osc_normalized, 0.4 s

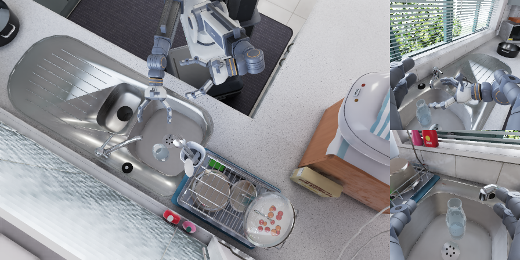R 403 569 353, 30 88 -37, 95 -32 0, 108, tips 0 -63 146, 12 62 147, -12 62 147. L 239 525 598, 97 -8 -21, -8 -100 0, 109, tips 0 64 146, 12 -62 147, -12 -62 147. Camera 321 920 1545, -6 -21 -98, -96 26 0

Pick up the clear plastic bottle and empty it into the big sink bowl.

[0.004, -0.006, -0.237, 0.000, 0.000, 0.000, -0.72, 0.000, 0.000, 0.000, 0.000, 0.000, 0.000, 0.000, 0.000, 0.000, 0.002, -0.001, -0.239, 0.000, 0.000, 0.000, -0.74, 0.000, 0.000, 0.000, 0.000, 0.000, 0.000, 0.000, 0.000, 0.000]
